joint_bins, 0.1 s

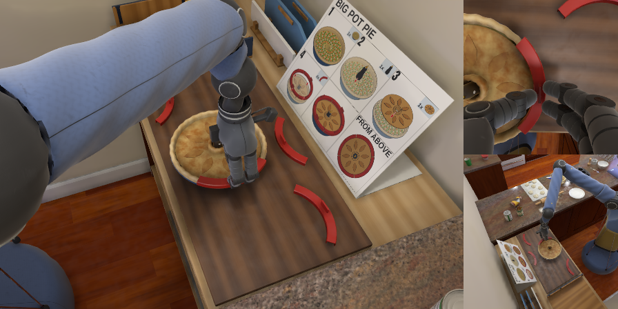R joints -7 114 -7 110 -67 16 -121, 549 -704 109, 2 -2 -100, -57 -82 1, 7, tips 0 -17 176, 15 12 177, -15 12 177. Torso joints 623. Base. Camera 113 -999 819, 51 36 -78, 58 -81 0

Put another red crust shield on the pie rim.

123 130 133 125 126 132 139 35 128 128 128 128 128 128 128 128 128 128 128 128 128
